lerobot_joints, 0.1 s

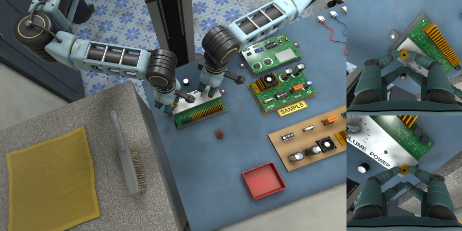R joints 87 28 -97 96 -92 86 -72, 453 -88 56, -5 -6 -100, 77 -64 0, 15, tips 18 -15 131, 19 16 131, -19 6 127, -19 -6 127. L joints 65 28 -73 101 -106 96 29, 433 59 55, -6 -6 -100, 78 -63 0, 15, tips 18 15 130, 19 -16 131, -19 -6 127, -19 6 127. Torso joints 712. Base. Camera 731 -40 660, -35 -7 -93, 19 97 -14
{"right_j1.pos": 86.8, "right_j2.pos": 28.4, "right_j3.pos": -97.1, "right_j4.pos": 96.2, "right_j5.pos": -92.5, "right_j6.pos": 86.2, "right_j7.pos": -72.3, "right_grip.pos": 13, "right_thumb_x.pos": 18.3, "right_thumb_y.pos": -14.8, "right_thumb_z.pos": 130.9, "right_index_x.pos": 18.6, "right_index_y.pos": 16.3, "right_index_z.pos": 130.7, "right_middle_x.pos": -18.6, "right_middle_y.pos": 6.3, "right_middle_z.pos": 127.2, "right_ring_x.pos": -18.6, "right_ring_y.pos": -6.4, "right_ring_z.pos": 126.7, "left_j1.pos": 65.0, "left_j2.pos": 28.4, "left_j3.pos": -72.6, "left_j4.pos": 101.3, "left_j5.pos": -106.4, "left_j6.pos": 96.3, "left_j7.pos": 29.4, "left_grip.pos": 14, "left_thumb_x.pos": 18.5, "left_thumb_y.pos": 15.5, "left_thumb_z.pos": 130.1, "left_index_x.pos": 18.6, "left_index_y.pos": -15.8, "left_index_z.pos": 130.6, "left_middle_x.pos": -18.6, "left_middle_y.pos": -6.1, "left_middle_z.pos": 127.3, "left_ring_x.pos": -18.6, "left_ring_y.pos": 6.0, "left_ring_z.pos": 127.2, "t1.pos": 712.0, "forward.pos": 0.0, "left.pos": 0.0, "turn_left.pos": 0.0}

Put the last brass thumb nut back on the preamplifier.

{"right_j1.pos": 86.4, "right_j2.pos": 28.5, "right_j3.pos": -97.1, "right_j4.pos": 96.1, "right_j5.pos": -92.5, "right_j6.pos": 86.0, "right_j7.pos": -70.0, "right_grip.pos": 0, "right_thumb_x.pos": 18.3, "right_thumb_y.pos": -5.3, "right_thumb_z.pos": 126.7, "right_index_x.pos": 18.6, "right_index_y.pos": 0.2, "right_index_z.pos": 124.5, "right_middle_x.pos": -18.6, "right_middle_y.pos": 2.3, "right_middle_z.pos": 125.6, "right_ring_x.pos": -18.6, "right_ring_y.pos": -2.1, "right_ring_z.pos": 124.6, "left_j1.pos": 65.1, "left_j2.pos": 28.4, "left_j3.pos": -73.0, "left_j4.pos": 101.1, "left_j5.pos": -106.5, "left_j6.pos": 96.1, "left_j7.pos": 26.8, "left_grip.pos": 0, "left_thumb_x.pos": 18.5, "left_thumb_y.pos": 6.0, "left_thumb_z.pos": 126.4, "left_index_x.pos": 18.6, "left_index_y.pos": 0.3, "left_index_z.pos": 124.4, "left_middle_x.pos": -18.6, "left_middle_y.pos": 0.1, "left_middle_z.pos": 124.4, "left_ring_x.pos": -18.6, "left_ring_y.pos": 0.1, "left_ring_z.pos": 124.3, "t1.pos": 712.0, "forward.pos": -0.1, "left.pos": -0.1, "turn_left.pos": 0.0}
